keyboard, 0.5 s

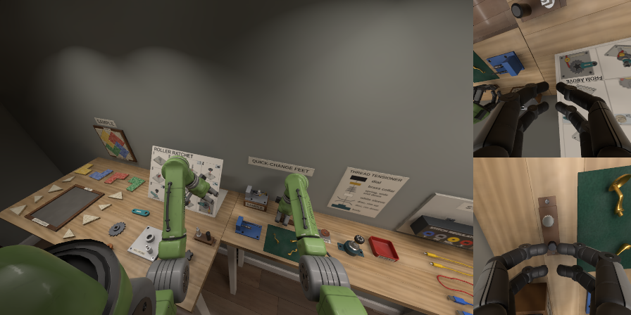R 221 705 461, -8 100 3, -39 0 -92, 11, tips 18 -13 131, 18 14 131, -18 14 131, -18 -14 131. L -119 564 475, 33 90 29, -80 10 59, 10, tips 18 13 147, 18 -13 147, -18 -13 146, -18 13 147. Base. Camera 721, 0 59 81, 100 0 0

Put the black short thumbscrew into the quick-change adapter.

R> x2 thumb 0 -3 0 middle 0 -7 0 ring 0 7 0
